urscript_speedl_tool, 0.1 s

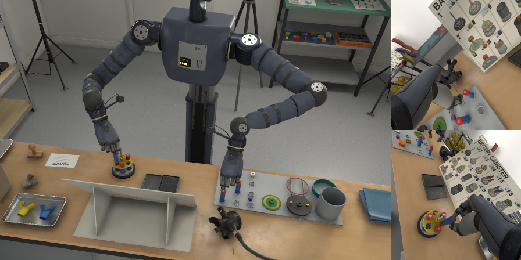R -292 979 975, 0 100 0, 57 0 -82, 5, tips 15 33 125, 16 61 126, 6 45 64, -10 43 57, -22 42 51. L 140 997 837, 0 100 0, 27 0 96, 15, tips 15 -26 124, 16 -68 125, 6 -43 74, -10 -41 66, -22 -39 60. Base. Camera 1112, 2 66 75, 100 -3 0

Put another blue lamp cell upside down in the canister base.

speedl(in_tool([-0.002, 0.001, 0.015, 0.00, 0.00, 0.00]), a=5) # right
rq_move(255) # right
set_thumb([0.000, 0.000, 0.000]) # right
set_index([0.000, 0.000, 0.000]) # right
set_middle([0.000, 0.000, 0.000]) # right
set_ring([0.000, 0.000, 0.000]) # right
set_little([0.000, 0.000, 0.000]) # right
speedl(in_tool([0.000, 0.000, 0.000, 0.00, 0.00, 0.00]), a=5) # left
rq_move(215) # left
set_thumb([0.000, 0.000, 0.000]) # left
set_index([0.000, 0.000, 0.000]) # left
set_middle([0.000, 0.000, 0.000]) # left
set_ring([0.000, 0.000, 0.000]) # left
set_little([0.000, 0.000, 0.000]) # left
set_base([0.000, 0.000, 0.00])
